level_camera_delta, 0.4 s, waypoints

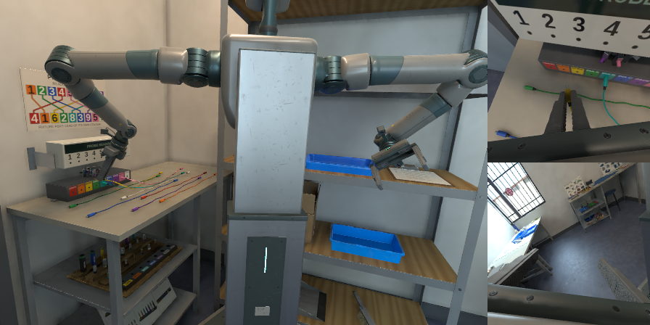R 508 188 803, -25 33 -91, -69 60 41, 128. L -639 336 1159, -48 88 0, 0 0 100, 10. Base. Camera 1235, 1 20 98, 100 -4 0

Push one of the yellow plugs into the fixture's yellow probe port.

R500500500 L467544513500536499490 B500500500
